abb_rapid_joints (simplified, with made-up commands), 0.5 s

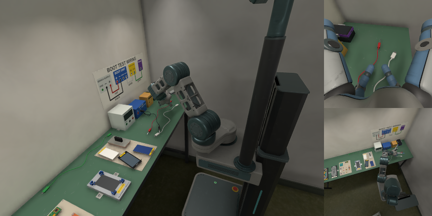R joints -64 86 30 107 41 3 173, 507 -238 81, 19 -78 -59, -77 26 -58, 135, tips 0 -126 136, 126 0 136, 0 28 158, -28 0 158. Torso joints 539. Base. Camera 6 752 635, 42 -76 -49, -89 -44 -9
MoveAbsJ [-64.3,86.4,30.0,107.4,40.6,3.2,173.3], v10, fine, tool0;
g_MoveTo 135.2;
Set_thumb [0.0,-126.2,135.9];
Set_index [125.6,0.0,136.1];
Set_middle [0.0,28.0,158.0];
Set_ring [-28.3,0.0,157.8];
Set_torso [539.0];
Set_base [0.0,0.0,0.0];

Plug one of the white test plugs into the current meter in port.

MoveAbsJ [-64.9,88.7,54.1,70.7,62.4,24.2,173.3], v300, fine, tool0;
g_MoveTo 135.0;
Set_thumb [0.0,-126.0,136.1];
Set_index [125.7,0.0,136.2];
Set_ring [-28.1,0.0,158.4];
